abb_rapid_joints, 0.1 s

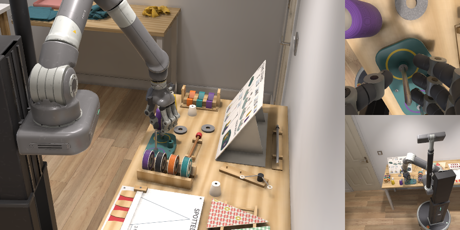R joints -83 48 -37 117 40 36 39, 364 354 78, 5 -4 -100, 80 -60 6, 29, tips 0 -27 176, 30 24 178, 0 25 178, -30 24 178. Torso joints 900. Base. Camera 417 -1145 1010, 0 86 -51, 100 1 1
MoveAbsJ [-83.0,48.3,-36.9,117.1,40.1,36.2,38.7], vmax, fine, tool0;
g_MoveTo 28.5;
Set_thumb [0.0,-26.9,176.2];
Set_index [30.3,24.2,178.4];
Set_middle [0.0,24.9,178.2];
Set_ring [-30.3,24.1,178.0];
Set_torso [900.1];
Set_base [0.0,0.0,0.0];

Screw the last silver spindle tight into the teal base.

MoveAbsJ [-75.7,45.7,-28.2,118.5,37.3,28.2,17.3], vmax, fine, tool0;
g_MoveTo 28.0;
Set_thumb [0.0,-26.5,176.1];
Set_index [30.3,24.1,178.5];
Set_middle [0.0,24.8,178.0];
Set_ring [-30.3,24.4,178.1];
Set_base [0.1,0.0,0.0];
